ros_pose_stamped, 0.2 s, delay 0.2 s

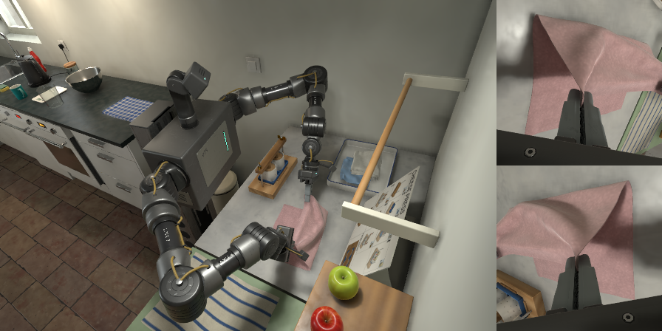R 473 -153 98, 5 57 -82, 6 -82 -57, 2. L 469 68 97, 7 -57 -82, -3 -82 57, 2. Base. Camera 710 -715 1026, -40 64 -66, 90 41 -14
right_pose: {position: {x: 0.4726, y: -0.1535, z: 0.0976}, orientation: {x: -0.953, y: -0.019, z: -0.033, w: 0.299}}
right_gripper: {position: 0.0019}
left_pose: {position: {x: 0.4691, y: 0.0681, z: 0.0968}, orientation: {x: 0.953, y: -0.003, z: 0.038, w: 0.300}}
left_gripper: {position: 0.0021}
base: {forward: 0.0000, left: 0.0000, turn_left: 0.000}

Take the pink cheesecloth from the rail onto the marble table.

right_pose: {position: {x: 0.4380, y: -0.1549, z: 0.0706}, orientation: {x: -0.954, y: -0.013, z: -0.015, w: 0.300}}
right_gripper: {position: 0.0003}
left_pose: {position: {x: 0.4336, y: 0.0671, z: 0.0701}, orientation: {x: 0.953, y: 0.003, z: 0.019, w: 0.302}}
left_gripper: {position: 0.0045}
base: {forward: 0.0001, left: 0.0000, turn_left: 0.000}
